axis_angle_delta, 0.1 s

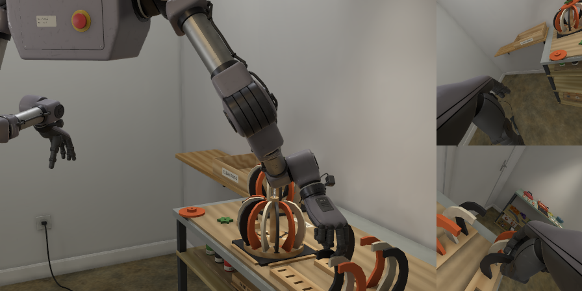R 96 -596 161, -1 -1 -100, -71 -70 2, 18, tips 15 30 124, 22 63 125, 5 63 125, -11 40 66, -27 38 59. L 372 324 259, 0 0 -100, -100 0 0, 96, tips 15 12 123, 26 -105 124, 5 -106 125, -16 -106 122, -40 -102 103. Base. Camera -1172 -693 697, 93 28 -21, 29 -96 0

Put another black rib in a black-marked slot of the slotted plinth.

right position: -0.1 0.0 0.1; rotation: -0.57 0.24 0.79 0.1; gripper: 1.5; thumb: 0.0 0.3 0.0; index: 0.0 -0.3 0.0; middle: 0.0 -0.2 0.0; ring: 0.0 0.0 0.0; little: 0.0 0.0 0.0
left position: 0.0 0.0 0.0
base: 0.0 0.0 0.0
